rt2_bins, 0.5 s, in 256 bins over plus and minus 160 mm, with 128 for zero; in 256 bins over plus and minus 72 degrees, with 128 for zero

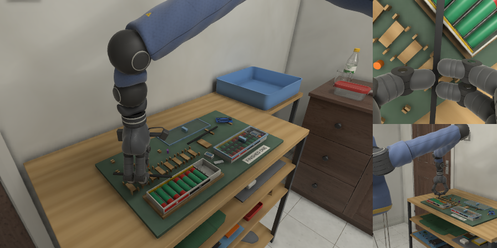R 738 42 56, 0 -1 -100, -66 75 -1, 1, tips 0 -11 158, 15 12 160, -15 12 160. Base. Camera 288 308 520, 61 -61 -50, -70 -71 1

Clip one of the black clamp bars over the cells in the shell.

0 81 90 128 127 129 192 255 128 128 128 128 128 128 128 128 128 128 128 128
